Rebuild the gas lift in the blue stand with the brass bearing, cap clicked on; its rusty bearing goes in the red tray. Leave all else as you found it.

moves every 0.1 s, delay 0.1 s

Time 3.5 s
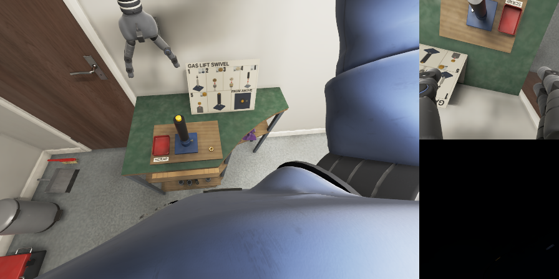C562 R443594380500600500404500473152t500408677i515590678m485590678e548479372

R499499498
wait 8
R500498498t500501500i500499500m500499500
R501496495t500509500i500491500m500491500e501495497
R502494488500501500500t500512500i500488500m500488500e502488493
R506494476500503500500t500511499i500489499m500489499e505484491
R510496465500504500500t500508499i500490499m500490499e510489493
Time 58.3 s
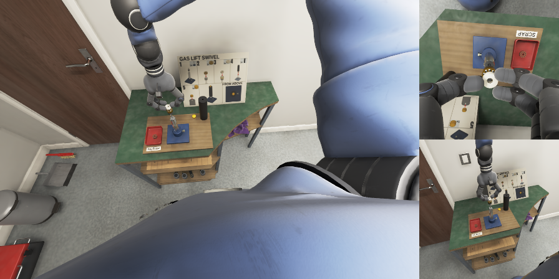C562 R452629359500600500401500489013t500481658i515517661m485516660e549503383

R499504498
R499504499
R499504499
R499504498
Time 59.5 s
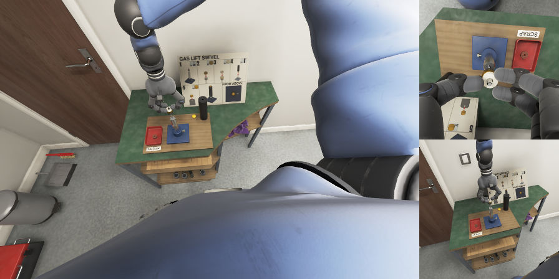C562 R452632359500600500401500489013t500481658i515516661m485516660e549505384

hold
R499498499t500504498i500496498m500497498
Rt500500499i500499500m500499500
Rt500498500i500502500m500502500
R500498498t500497500i500503500m500503500
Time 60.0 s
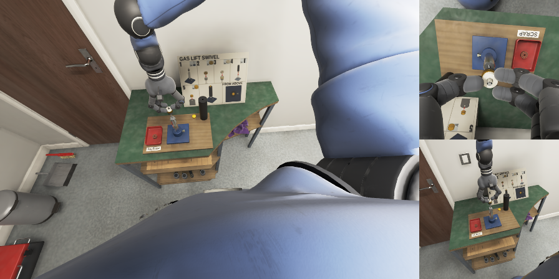C562 R452632359500600500401500489014t500480658i515517661m485516660e549505384

R500493498t500496500i500505500m500505500
R500487499t500489502i500512500m500512500
R503483502t500485502i500517501m500517501
R508482507
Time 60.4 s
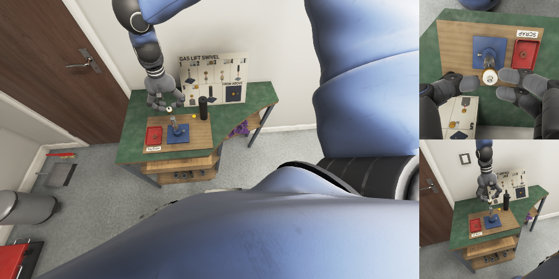C562 R453628360500600500401500489036t500470660i515528661m485528661e551503383

R520486516m500508501
R531492525e540497498
R538499531500500501500e546502497
R540504533e547506497
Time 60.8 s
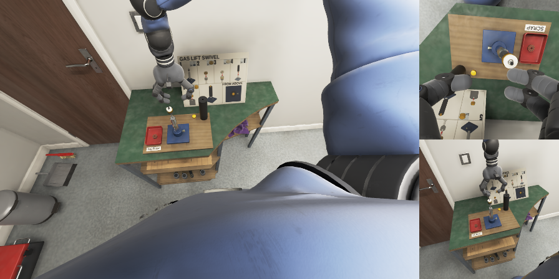C562 R465625370499600500401499489050t500463660i515536662m485535661e567501382

R540511533e544512498
R537516532500500500500e540516499
R534522529e535518499
R531526526501500501500e530520499
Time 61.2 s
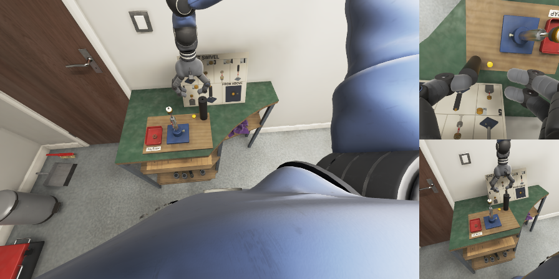C562 R481632385498600499401498489050t500463660i515536662m485535661e584507381

R523527518e523519500
R516524512
R508518506
R503512502
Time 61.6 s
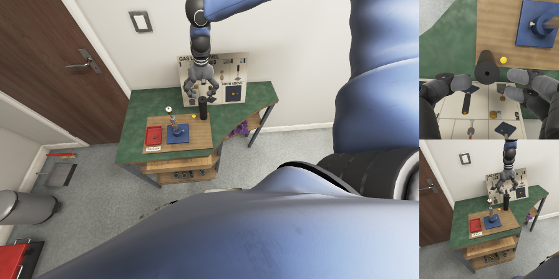C562 R489643391497600499401497489050t500463660i515536662m485535661e590514381

R500505499
hold
hold
hold
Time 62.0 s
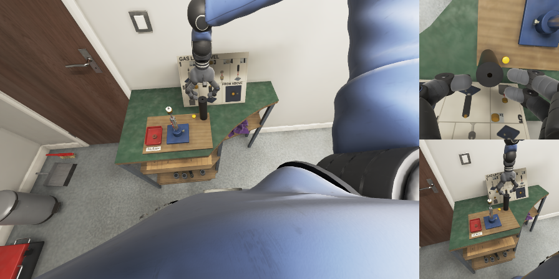C562 R489644391497600500401497489050t500463660i515536662m485535661e590515382

R499504499
R499510499
R500517499
R500520499
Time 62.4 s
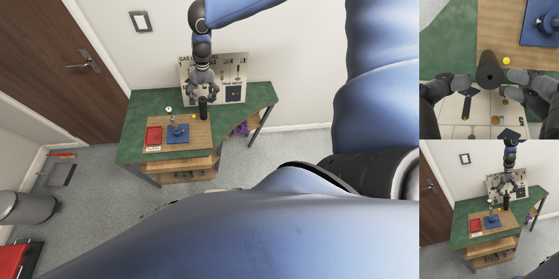C562 R489649391497600500401497489050t500463660i515536662m485535661e589518383

R500517498
R500510498e500508502
R499504499e501503501
R499500499e502501500
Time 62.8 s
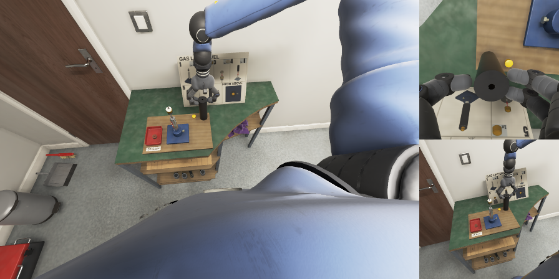C562 R489655391497600500401497489050t500463660i515536662m485535661e589521384

Re502502500
hold
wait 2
Rt500506499i500495499m500495499
hold
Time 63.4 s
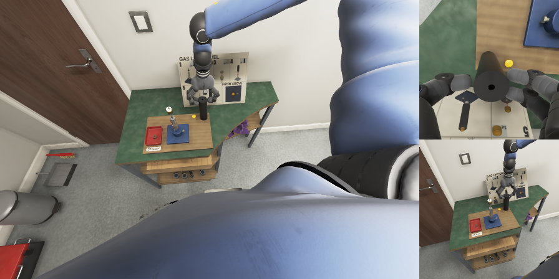C562 R489655391497600500401497489050t500463660i515536662m485535661e589521384

Rt500504499
Rt500500499i500499499m500496499
Rt500505497i500495498m500492498
Rt500511495i500491496m500488496
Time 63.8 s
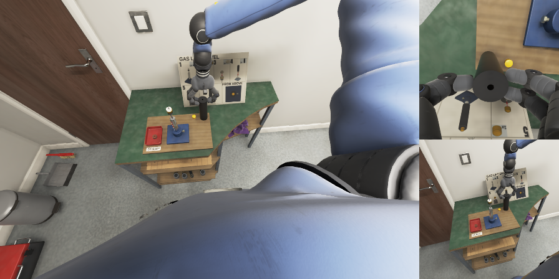C562 R489655391497600500401497489043t500466659i515532660m485531661e589521384

Rt500515493i500488495m500487494
Rt500513495i500491497m500489496
R499494499t500510496i500492498m500490497
R499488499
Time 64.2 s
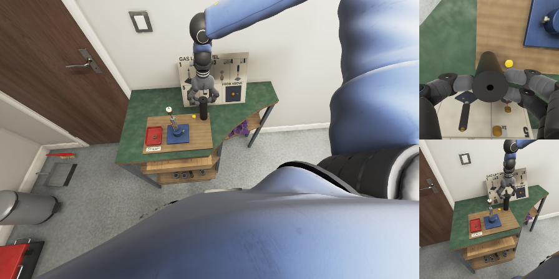C562 R490655391497600500401497489040t500468659i515531660m485530660e589521384

R498476498
R497462496e505481494
R493452493t500512496i500491497m500489496e503473492
R489447489t500513495i500490496m500488495e499471492
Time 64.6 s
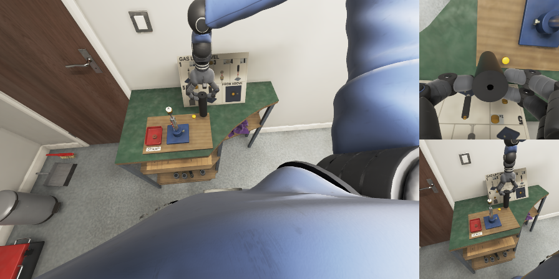C562 R488640390497600500401497489040t500468659i515531660m485530661e590513381

R486446488t500515494i500489496m500486495e496468491
R485445488e495469491
R484446486e494471491
R482447485e492471491
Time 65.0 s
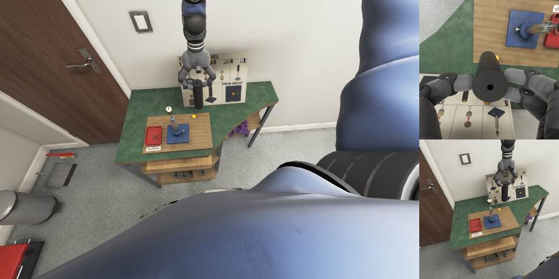C562 R483617385497600500401497489040t500468659i515531660m485529661e588499377

R480448483e488472491
R477450480e485472491
R473454477e479464487
R469459473e473459484
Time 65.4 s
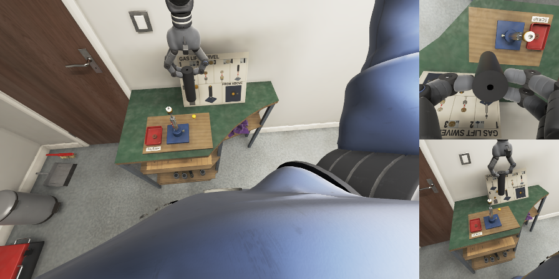C562 R473597377497600500401497489040t500468659i515531660m485529661e581484372

R464467470e470468488
R462477468e468482495
R464488469e469492500
R469497474e472499503
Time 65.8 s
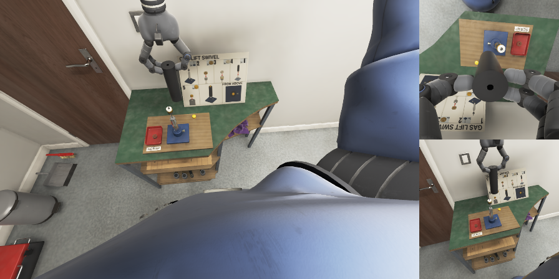C562 R458587365498600500401498489040t500468659i515531660m485529661e566474369

R478504481e480504504
R489507489e490506504
R496505495e498506504
Re502504503
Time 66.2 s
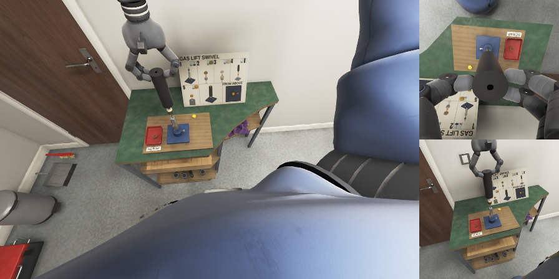C562 R453590359497600500401497489040t500468659i515531660m485529661e560474369

hold
R499498498
hold
hold
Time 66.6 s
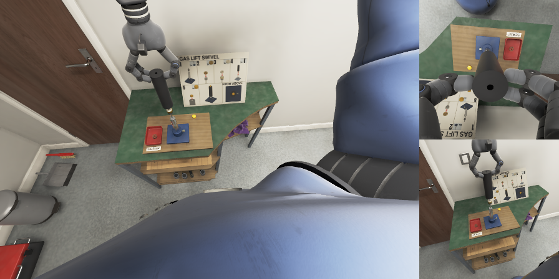C562 R452590359497600500401497489040t500468659i515531660m485529661e560475370

R499503499
R498508499
R498512499
R499514499
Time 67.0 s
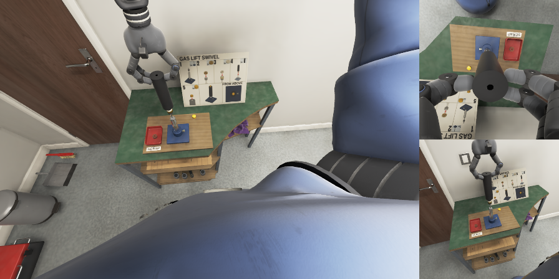C562 R452594359497600500401497489040t500468659i515531660m485529661e558477371

R499515498e498509506
R499516498e497509506
R500520498e497513507
R500525499e496517509
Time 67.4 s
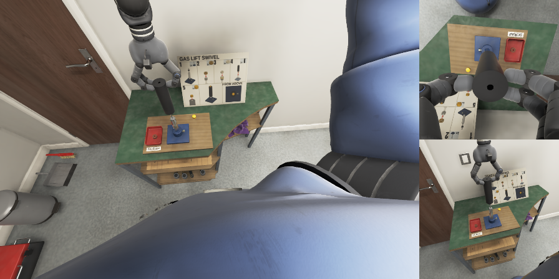C562 R452603359498600500401497489040t500468659i515531660m485529661e557482374

R499530499e495521511
R499535499e493524512
R499537498e493526512
R499536498e494526512
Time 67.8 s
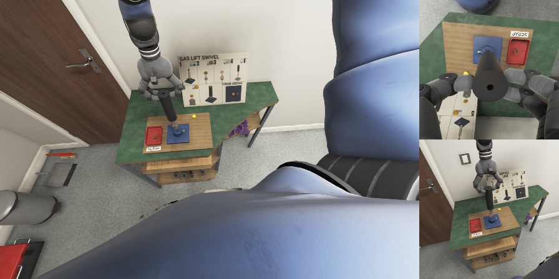C562 R452618359498600500401498489040t500468659i515531660m485529661e553491378

R499532498t500514494m500486494e494523510
R500526498e496519508
R500517498e499515506
R499509499e499509503
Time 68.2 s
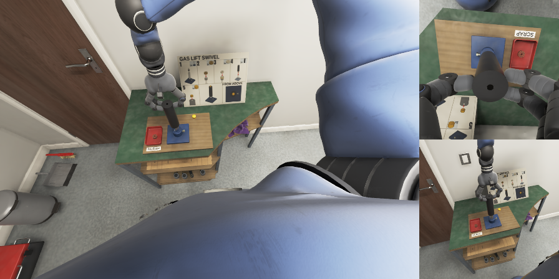C562 R452631359498600500401498489040t500468659i515530660m485529661e550499382

R499503499
hold
hold
hold
R500499498
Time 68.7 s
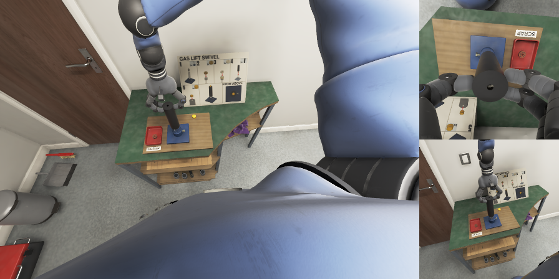C562 R452632359497600500401497489040t500468659i515530660m485529661e550500382

R500501498
R500502499
R499502499
R499502499
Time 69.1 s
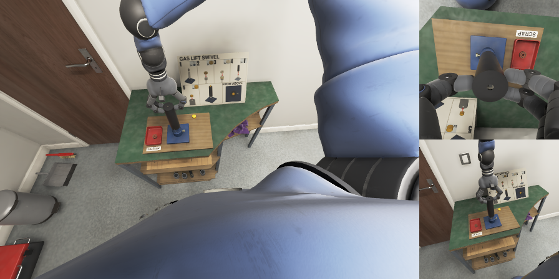C562 R452633359497600500401497489040t500468659i515530660m485529661e550501382

R499502498
R499502498
R500502498
R500502499
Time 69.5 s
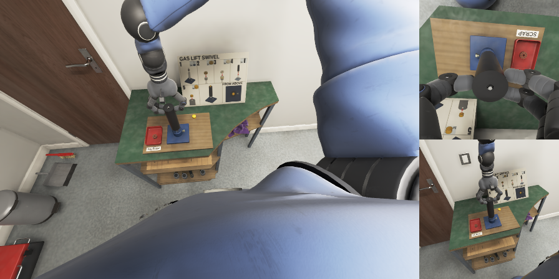C562 R452635359497600500401497489040t500468659i515530660m485529661e549502383

R499502499
R499501498
R499498499
R499498499
hold
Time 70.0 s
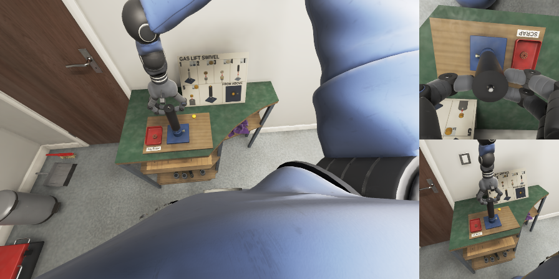C562 R452636359497600500401497489040t500468659i515530660m485529661e549503383

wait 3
R499499498t500510497i500493498m500490496
Rt500503499i500498499m500497499
Rt500499500i500501500m500501500
Rt500498500i500502500m500502500
Rt500497500i500503500m500503500
Rt500497502i500504502m500504500
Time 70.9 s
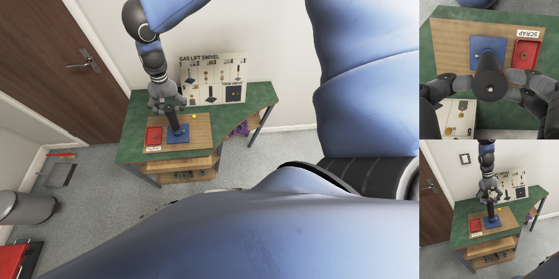C562 R452636359497600500401497489044t500465659i515532660m485531661e549503383

Rt500497501
Ri500502501m500503501
R500498499t500499500
R500492499t500501500
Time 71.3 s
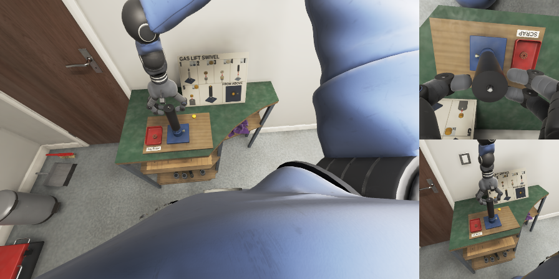C562 R452636359497600500401497489051t500462660i515536662m485535661e549503383

R500485499t500501500
R500477499
R502474503
R509478513
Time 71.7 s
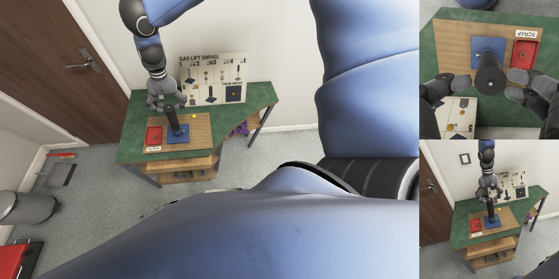C562 R453629359497600500401497489050t500463660i515536662m485536662e552498381

R517488525e525494497
R523501535500500499500e526500499
R526512539e526510502
R524527535e521520506
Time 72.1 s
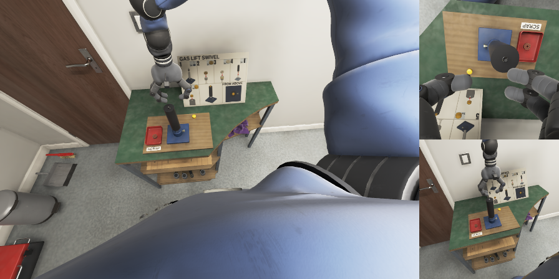C562 R461626372498600500401498489050t500463660i515536662m485536662e563498381

R519538527e514527509
R514546520501500499500e504530510
R510550515
R508551512
